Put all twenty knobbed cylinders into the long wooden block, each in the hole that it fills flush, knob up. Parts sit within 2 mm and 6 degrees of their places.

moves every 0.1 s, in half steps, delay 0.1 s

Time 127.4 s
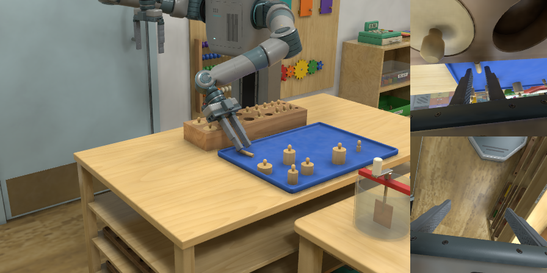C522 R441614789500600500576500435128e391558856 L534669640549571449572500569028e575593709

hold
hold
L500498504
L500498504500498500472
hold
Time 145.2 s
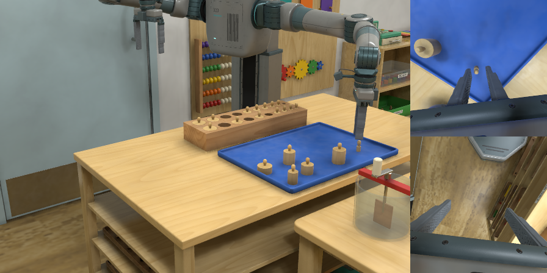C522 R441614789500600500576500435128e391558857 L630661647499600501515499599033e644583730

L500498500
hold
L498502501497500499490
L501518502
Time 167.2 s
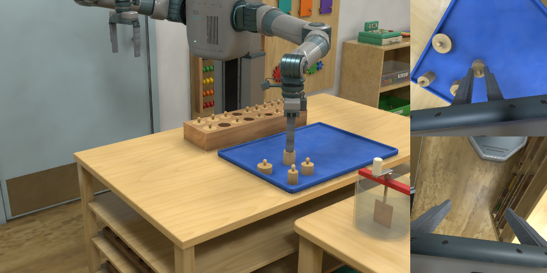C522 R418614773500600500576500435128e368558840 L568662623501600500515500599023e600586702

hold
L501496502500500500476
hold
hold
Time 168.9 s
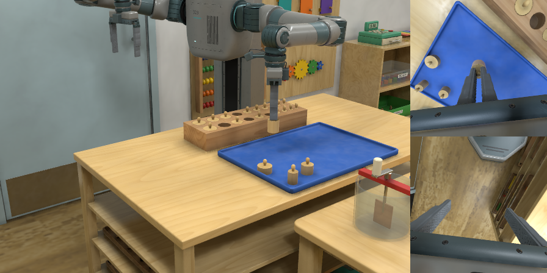C522 R418614773500600500576500435128e368558840 L556643648501600499515501599010e615581710

L446484621
L447486621503500501500
Re501502497 L448488622e506492504
L446488623
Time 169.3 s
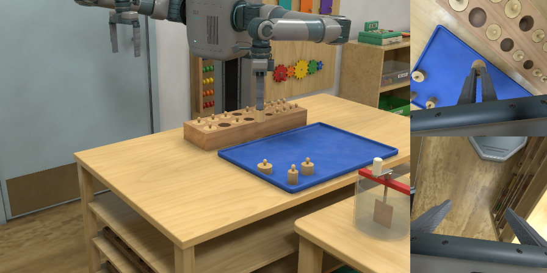C522 R418614773500600500576500435128e368558840 L546640671501600499515501599010e620580713

L446488621
L446490621
L447494619
L456498603
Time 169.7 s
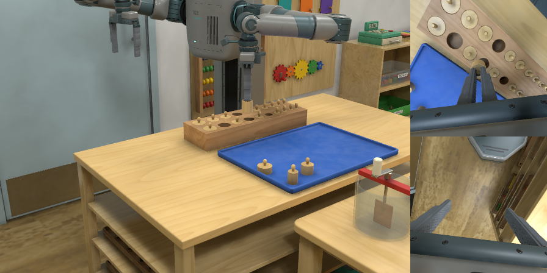C522 R418614773500600500576500435128e368558840 L537638689501600499515501599010e619580712

L464500580
L478508549
L490514523
L497512510
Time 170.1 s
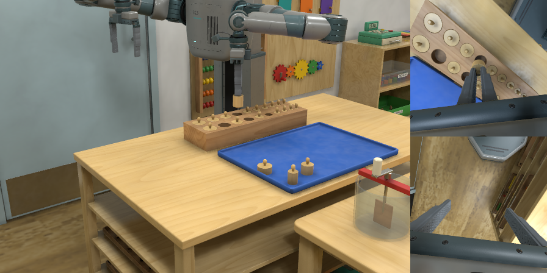C522 R418614773500600500576500435128e368558840 L531639704501600499515501599010e615580710

L500506504
hold
hold
hold
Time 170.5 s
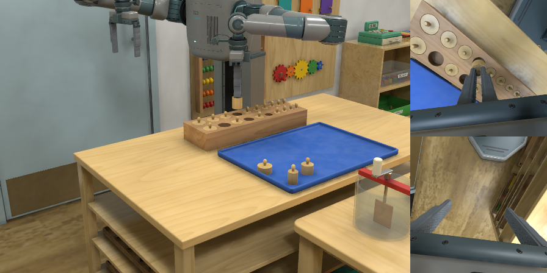C522 R419614773500600500576500435128e368558840 L531641705500600500515500599010e615580710

L499516503
L499534503
L499542503
L501534502
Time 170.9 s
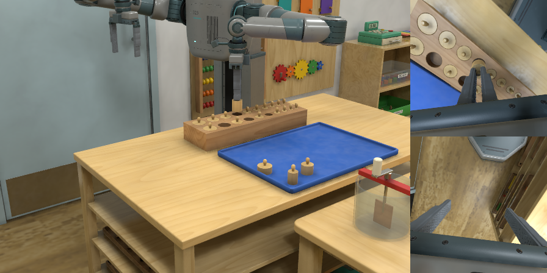C522 R418614773500600500576500435128e368558840 L530645704501600500515500599010e615582709

L501520504
hold
hold
hold
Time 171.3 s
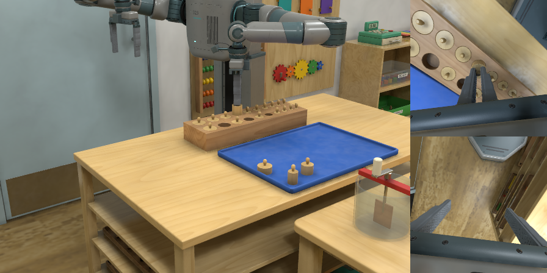C522 R418614773500600500576500435128e368558840 L531648705500600500515500599010e615582710

L499514503
L499530503
L499542503
L499542503
L499532503
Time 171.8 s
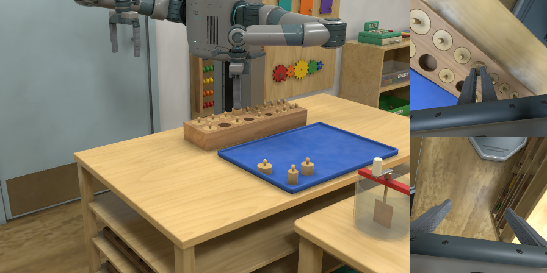C522 R418614773500600500576500435128e368558840 L530653705500600500515500599010e615584710

L499518503
hold
L499500503498500501510
L499498503500500500508
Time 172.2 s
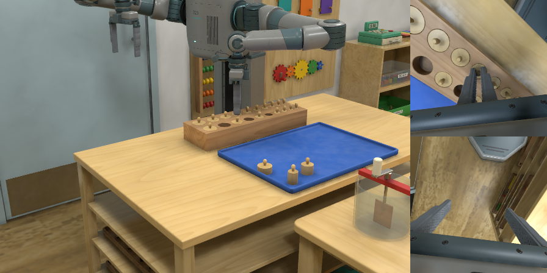C522 R418614773500600500576500435128e368558840 L530657705500600500515500599010e615585710

hold
L501498502500500500500
L501492502
L501468502e499486498
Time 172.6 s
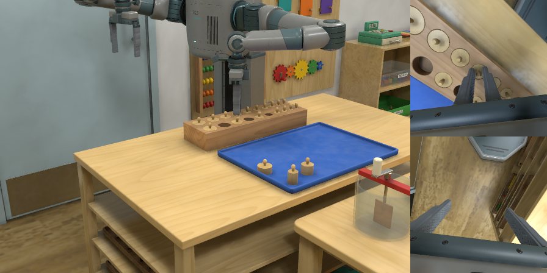C522 R418614773500600500576500435128e368558840 L530657705500600500515500599018e615585710

L501442502500500500515
L501422502
L500422504500500500500
L500444504
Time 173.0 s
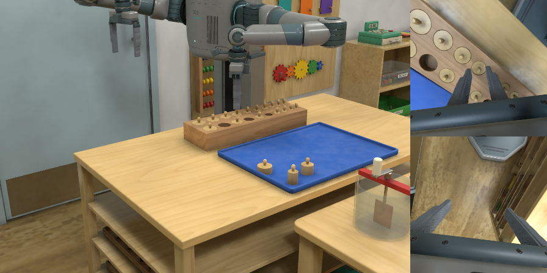C522 R418614773500600500576500435128e368558840 L530650705500600500515500599033e615582710

L501470502
L501490502
hold
hold
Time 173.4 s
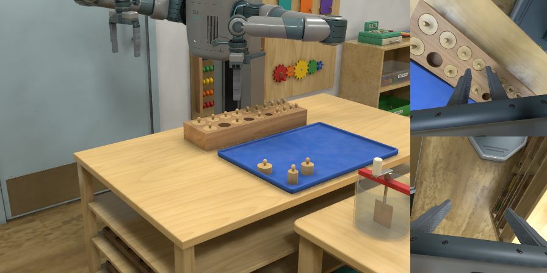C522 R418614773500600500576500435128e368558840 L530643705500600500515500599033e615581710

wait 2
B502499501
B507497502
B515495504
B523492507
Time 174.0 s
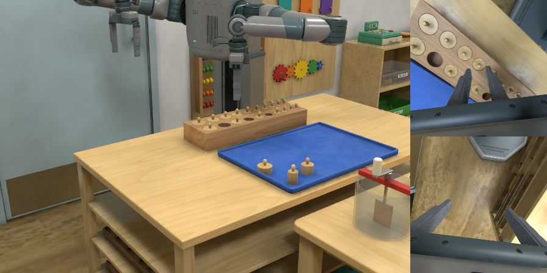C522 R417613772500600500576500435128e365558838 L530643704500600500514500599033e613581709

B530489509
B537486511
B543484513
B548482515
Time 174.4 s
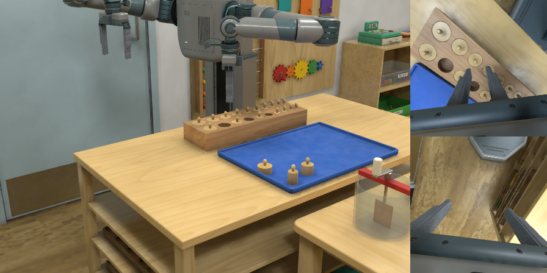C522 R406614761500600500578500437128e351558824 L520643696500600500511500599033e603581703

B552481516
B556480516
B558479517
B559479518
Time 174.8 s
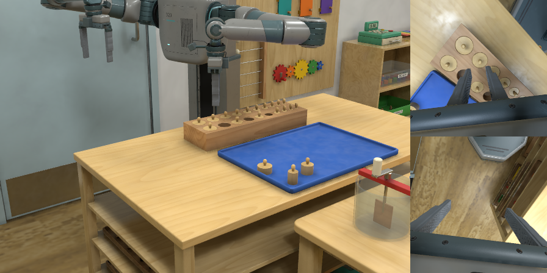C522 R389614743500600500581500441128e331558803 L507643684500600500507500600033e588581695

B559479518
B558479517
B555480517
B552481516
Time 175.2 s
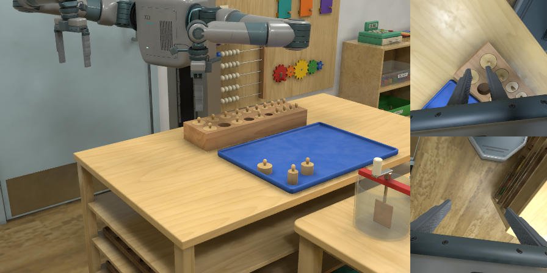C522 R374614725500600500584500445128e315558785 L494643672500600500502500600033e577581688

B548483514
B543484513
B537486511
B530489509
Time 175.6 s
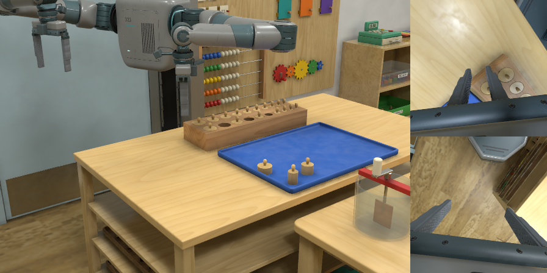C522 R360614707500600500586500449128e299557765 L482643659500600500497500600033e565581679

B523492507
B515494505
B507497502
hold
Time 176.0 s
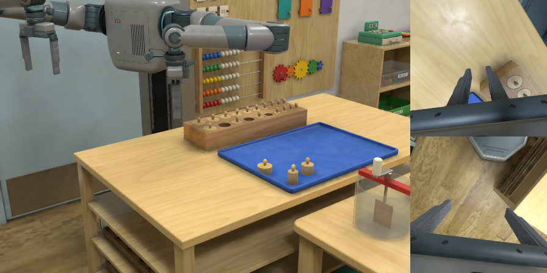C522 R353614698500600500587500451128e290557754 L476643653500600500495500600033e559580675

hold
hold
hold
hold
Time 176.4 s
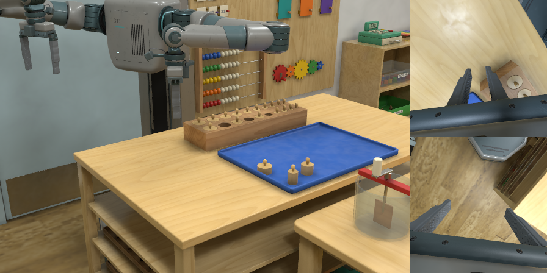C522 R354614699500600500587500451128e291557754 L477643653500600500495500600033e559581675

hold
hold
L524490484
L549486464
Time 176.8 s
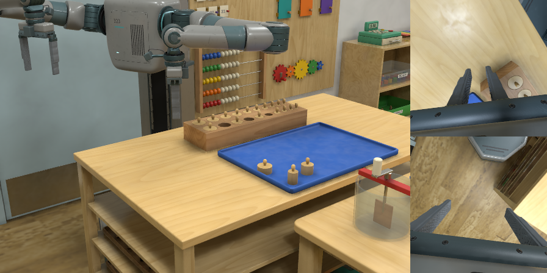C522 R353614698500600500587500451128e291558754 L477643653500600500495500600033e559581675

L576486441
L593492428
L602498420
L607504416
